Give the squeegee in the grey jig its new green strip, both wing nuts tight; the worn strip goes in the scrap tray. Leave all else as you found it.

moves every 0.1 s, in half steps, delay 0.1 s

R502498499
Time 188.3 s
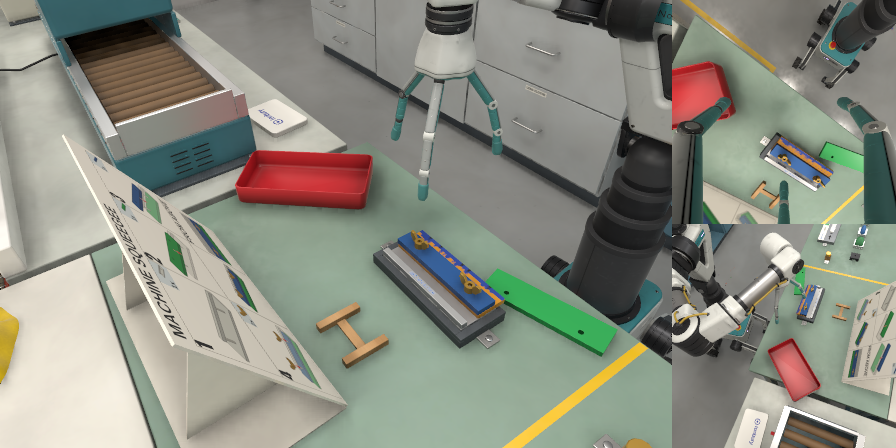C541 R534610413500600500562500422175t500404700i583548700m417548700e520549499

R499498492500496500500t500506500i495497500m505497500
R496498480500492500500t500512500i490494500m510494500
R493500471501486502500t500512500i490494500m510494500
R491500465501484502500t500511500i491495500m509495500
R491500465501484502500t500511500i490495500m510495500
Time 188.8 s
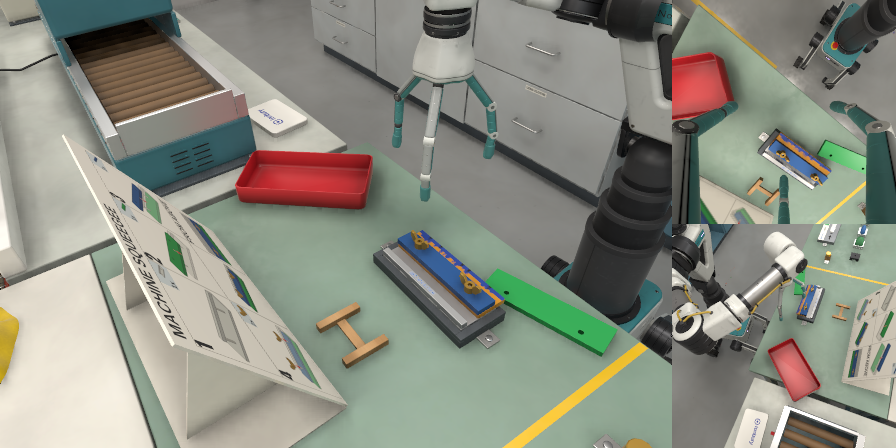C541 R532610408500600500568500426150t500419700i571541700m429541700e520549495

R491500465500484500500t500511500i491495500m509495500
R491502465500484500500t500511500i491495500m509495500
R491504465498484501500t500511500i491494500m509494500
R491504465498484501500t500511500i491494500m509494500
R491504465498484501500t500511500i490494500m510494500
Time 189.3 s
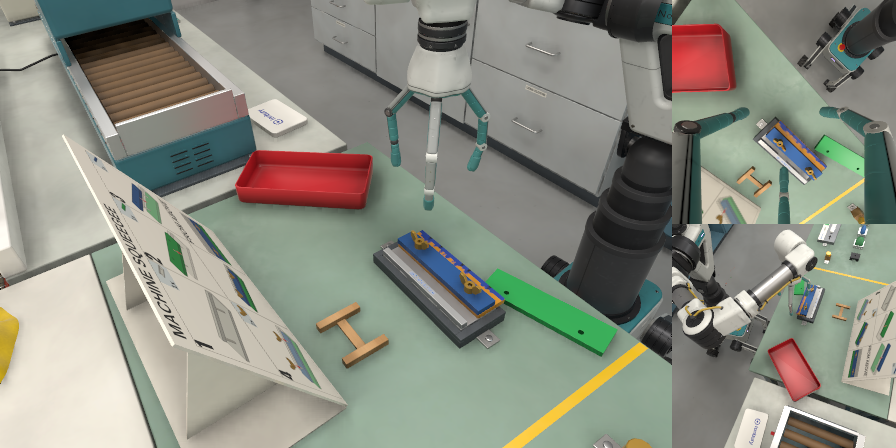C541 R530611402500600500575500434117t500436700i557533700m443533700e519550489

R491506465500484500500t500511500i490495500m510495500
R489508466501484502500t500511500i490495500m510495500
R489510466501484502500t500512500i490494500m510494500
R492512467498484501500t500512500i490494500m510494500
R492514469498486501500t500512500i490494500m510494500
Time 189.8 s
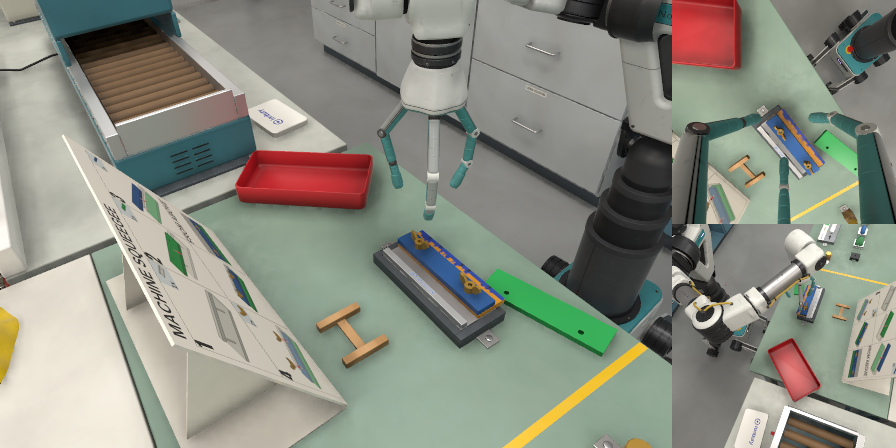C541 R527613393500600500584500445076t500458700i539523700m461523700e520551481

R493518471500486500500t500512500i489494500m511494500
R494522475500488500500t500513500i489494500m511494500
R495526478500490500500t500513500i489494500m511494500
R498526486t500511500i489494500m511493500
R499522492499496503500i495497500m505497500
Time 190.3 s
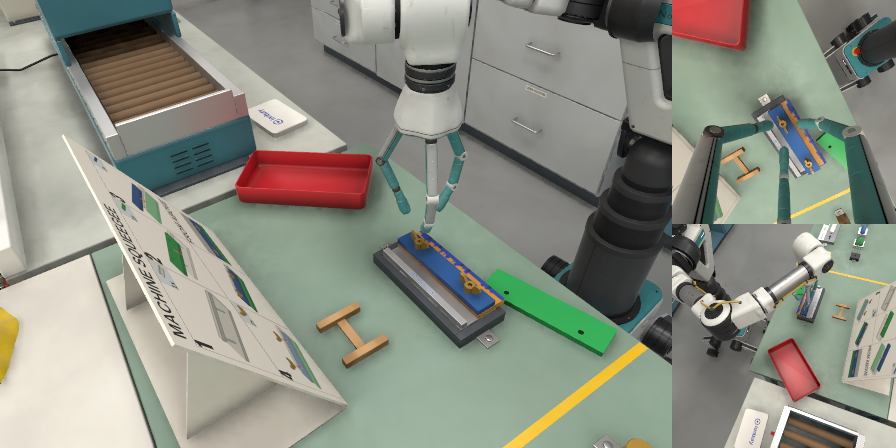C541 R525619388501600500588500452035t500478700i522513700m478513700e519554476

R503514495i495497500m505497500
Rt500504499i496497499m505497499
R502500499500500500500t500508497i489494496m511494496
R503498501t500501499i497498499m503499499
Rt500496501i502501501m497501501
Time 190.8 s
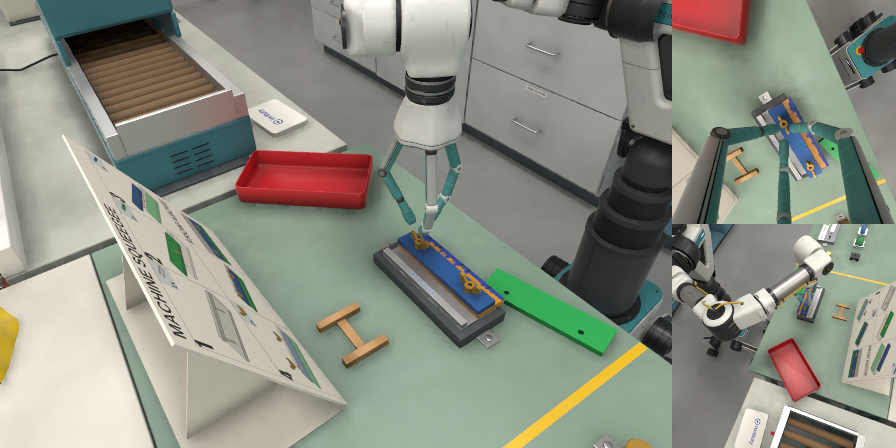C541 R525621388500600500588500453014t500486698i512507697m489507697e519555476

hold
hold
R504496499
R506494498
hold
hold
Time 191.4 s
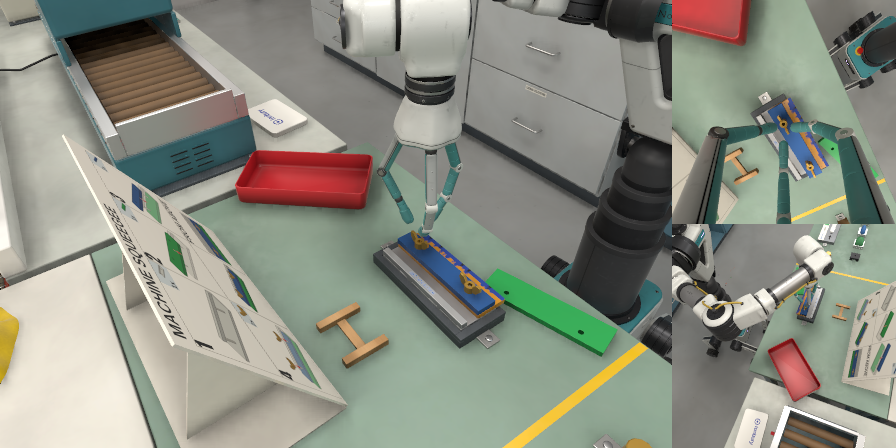C541 R525621388500600500588500453024t500481699i516509699m484509699e519555476

hold
R500506500
R499514498
R499530498
R499540498
R502542499
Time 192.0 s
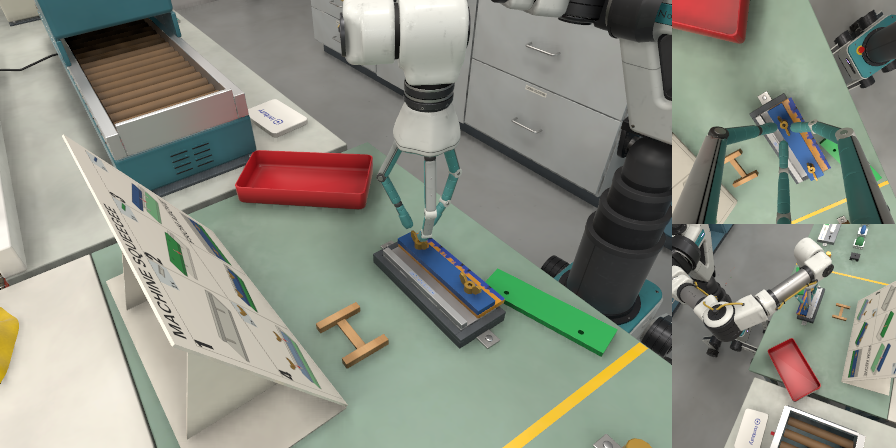C541 R525624387500600500588500453024t500481699i516509699m484509699e519556476

R503534501500496500500
R505520503500476500500
R508508504500450500500e499504503
R507502502500412500500
R506498500500380500500m500501500
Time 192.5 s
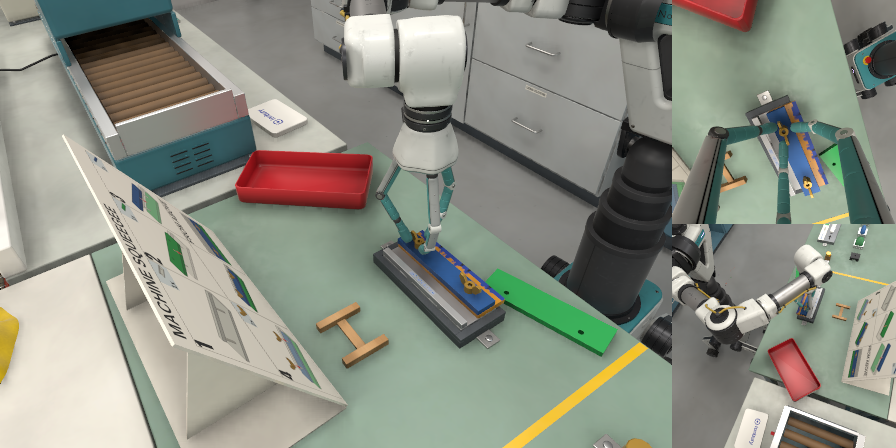C541 R525630388500600500595500470024t500481699i516509699m483508699e519559476

R504498501500360500500m502502500
R504498501500354500500m502503500
R504496501500352500500m503504500
R504496501500352500500e499506503
R503498501498350501500m503505500
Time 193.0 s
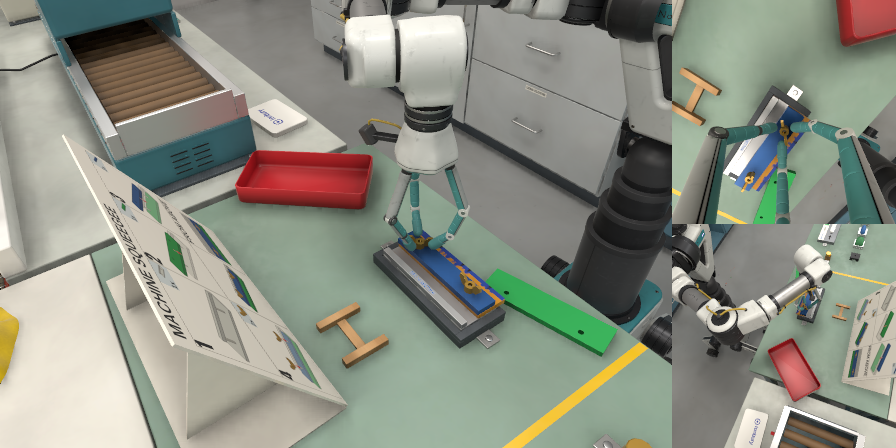C541 R525630388500600500574500568024t500481699i516509699m483507699e518561476

R503498501498350501500
R503498501500352500500m502504501
R503498501500352500500m502504501
R502498499500352500500
R500498500500352500500e500504500
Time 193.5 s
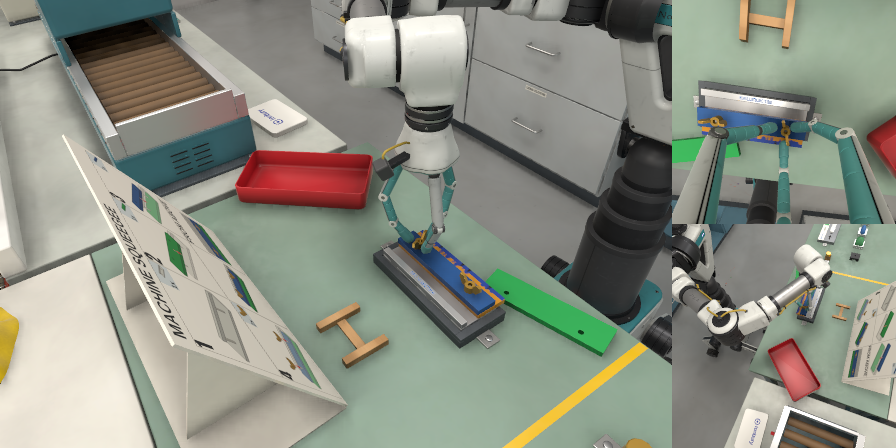C541 R526630388501600500460500592024t500481699i516509699m483510700e518563476

R500498500500352500500
R502498499498350501500
R502498499498350501500m503503499
R502498499498350501500m504502499
R502498499500352500500
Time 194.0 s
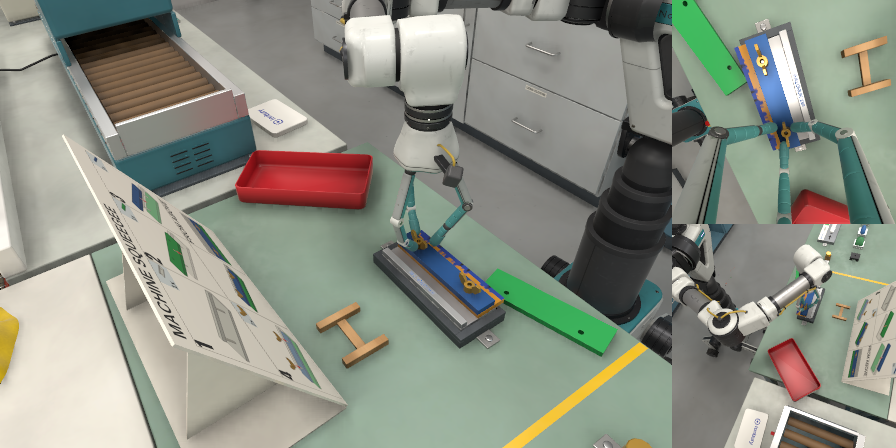C541 R525630388500600500401500515025t500481699i516509699m483511700e518564476

R503496497500352500500m504501499e500502500
R503498497500352500500
R503498497500354500500m505501499
R503498497500368500500m505500499
R504496499500390500500m505500499
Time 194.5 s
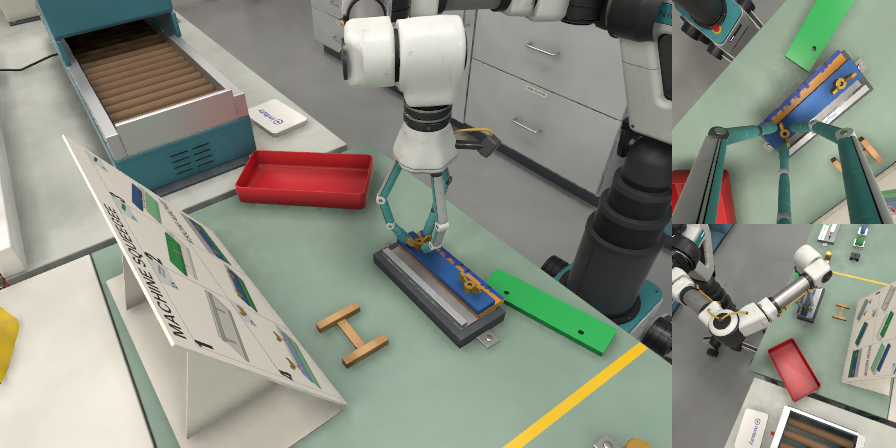C541 R525630388500600500442501418025t500481699i516509699m483511700e518565476

R506496498500428500500m505500499
hold
Rm505500499
hold
hold
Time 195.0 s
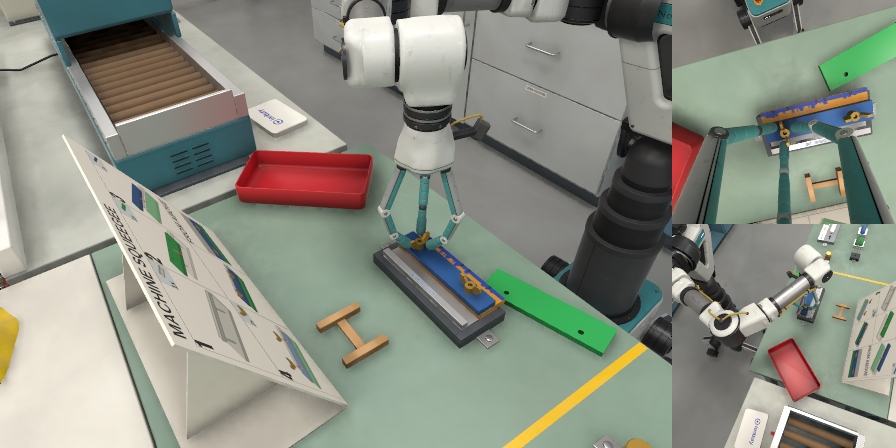C541 R525630388500600501480501402025t500481699i516509699m483510700e518565476

hold
hold
R504480499498522501500m505499499
R504466499498550501500
R504466499500590500500
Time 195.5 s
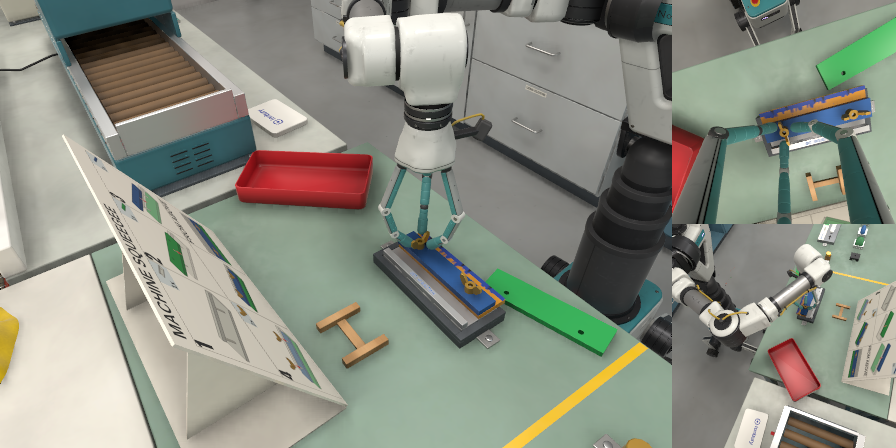C541 R525627388500600500468500405023t500481699i516509699m486509699e518564476

R504480499500620500500e501488497
R502494499502640499500m498500500e501488497
R502498499500646500500m496500501
R504498501500648500500
R504498501501648502500
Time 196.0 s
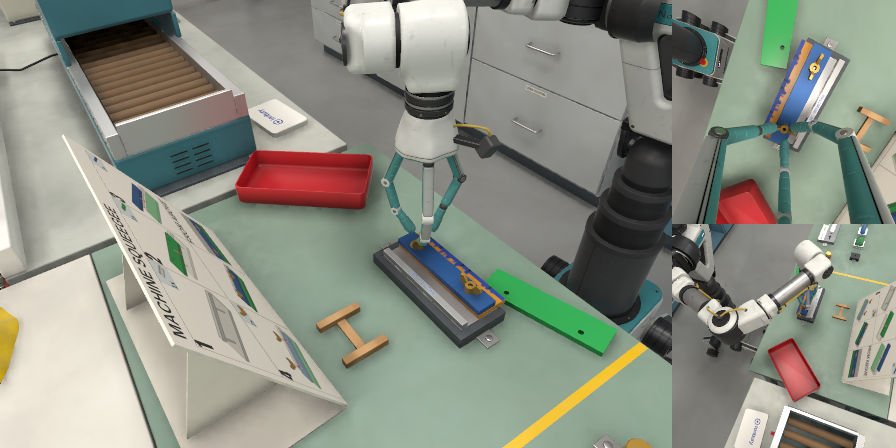C541 R525625388501600500403501475024t500481699i516509699m485509700e518562476

R504498499500650500500
R504498499500650500500
R502498499500648500500e501492502
R502498499500648500500
R502496499501648502500
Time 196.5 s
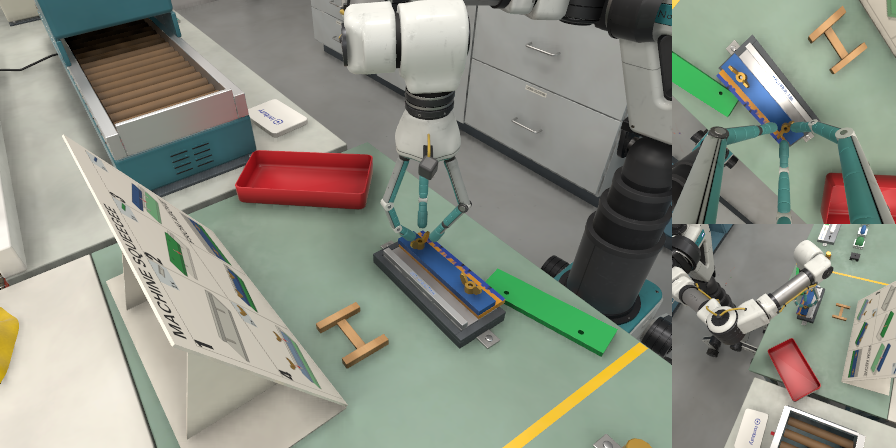C541 R525625387501600500436500577024t500481699i516509699m484509700e518560476

R504498499500648500500
R504496499500648500500
R504498499500650500500e501490504
R504498499501650502500
R504498499501648502500
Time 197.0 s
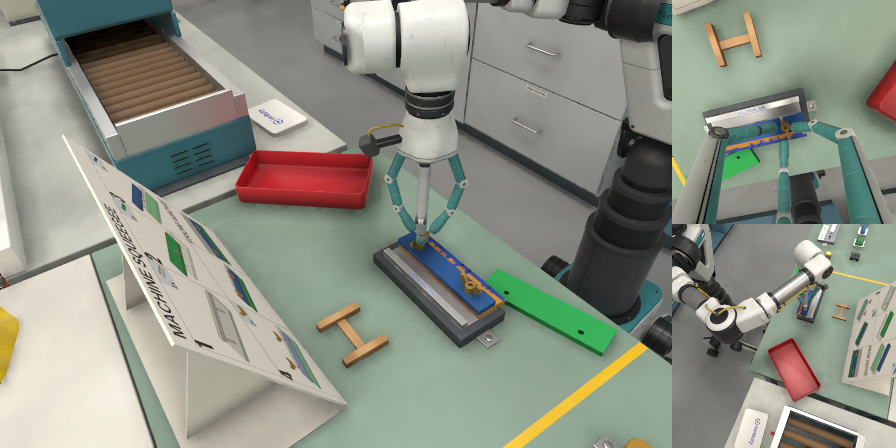C541 R525625387500600500542500591024t500481699i516509699m484509700e519558476

R504498501500648500500
R503498501500648500500
R502496499500650500500
R504496499500648500500e502490499
R503498497500648500500
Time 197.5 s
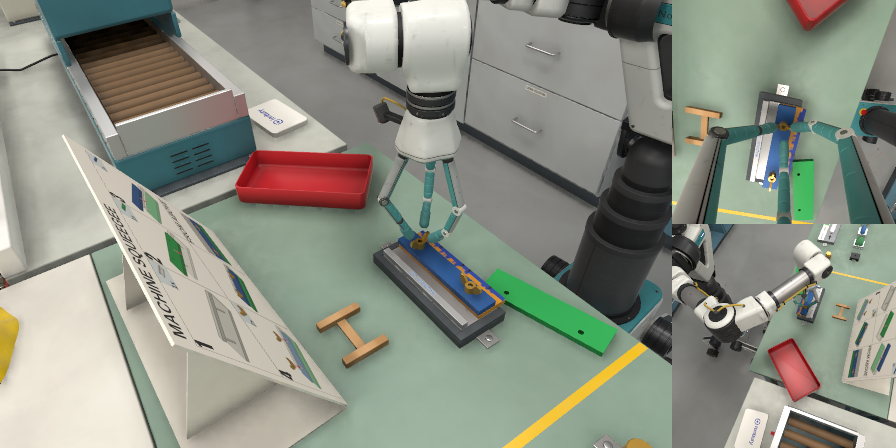C541 R525625387500600500600500502024t500481699i516509699m484509700e519556476

R504498499500646500500
R504498499500632500500
R504500499500610500500e501492504
R503514501500570500500
R503528501500530500500
